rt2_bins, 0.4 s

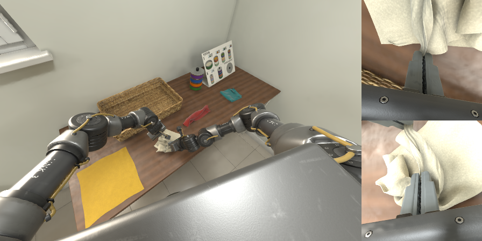R 479 -75 46, 51 45 -74, 40 -88 -26, 2. L 567 -20 45, 28 -7 -96, -42 89 -19, 2. Base. Camera 120 -24 786, 56 -19 -81, -32 -95 0

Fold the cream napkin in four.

0 127 127 130 128 129 128 167 128 128 128 128 128 128 247 128 128 128
